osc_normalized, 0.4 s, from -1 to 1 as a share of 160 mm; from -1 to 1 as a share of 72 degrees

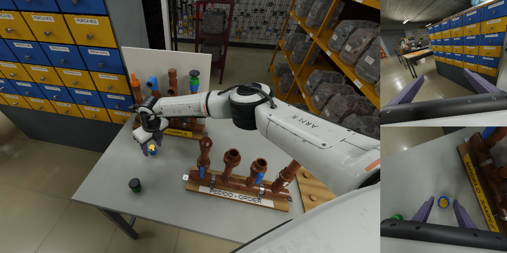R 613 -60 31, 19 9 -98, 40 -92 0, 61. L 416 485 243, 96 20 -21, 21 -98 0, 128. Base. Head -24 45. Camera 144 -33 606, 65 -29 -71, -41 -91 0

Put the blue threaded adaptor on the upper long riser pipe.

[-0.001, 0.002, -0.034, -0.003, -0.004, 0.000, 0.66, 0.000, 0.000, 0.000, 0.000, 0.000, 0.000, -1.00, 0.000, 0.000, 0.000, 0.000, 0.000]
